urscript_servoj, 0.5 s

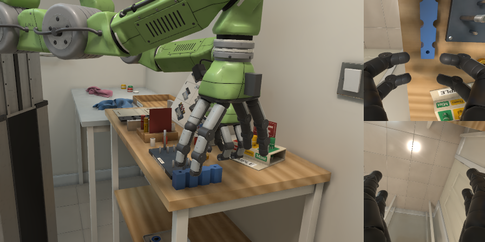R joints 18 2 75 33 124 143 63, 537 -345 171, 0 0 -100, 73 69 0, 126, tips 18 -74 147, 18 74 147, -18 74 147, -18 -74 147. L joints -33 24 38 35 139 120 113, 535 -100 70, 0 0 -100, -51 86 0, 40, tips 18 28 130, 18 -28 131, -18 -28 131, -18 28 130. Torso joints 816. Base. Camera 523 -805 346, -12 96 -26, 99 14 4
servoj([0.3133, 0.0346, 1.3122, 0.5810, 2.1682, 2.4904, 1.0938]) # right
rq_move(0) # right
set_thumb([0.018, -0.074, 0.147]) # right
set_index([0.018, 0.074, 0.147]) # right
set_middle([-0.018, 0.074, 0.147]) # right
set_ring([-0.018, -0.074, 0.147]) # right
servoj([-0.5818, 0.4130, 0.6704, 0.6121, 2.4259, 2.0895, 1.9729]) # left
rq_move(173) # left
set_thumb([0.018, 0.028, 0.130]) # left
set_index([0.018, -0.028, 0.131]) # left
set_middle([-0.018, -0.028, 0.131]) # left
set_ring([-0.018, 0.028, 0.130]) # left
set_torso([0.816])
set_base([0.000, 0.000, 0.0000])

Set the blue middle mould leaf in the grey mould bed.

servoj([0.3128, 0.0369, 1.3085, 0.5798, 2.1694, 2.4887, 1.0954]) # right
servoj([-0.6287, 0.3066, 0.7875, 0.6777, 2.3576, 2.2058, 1.9747]) # left
set_thumb([0.018, 0.028, 0.131]) # left
set_torso([0.815])
set_base([0.000, 0.000, 0.0002])
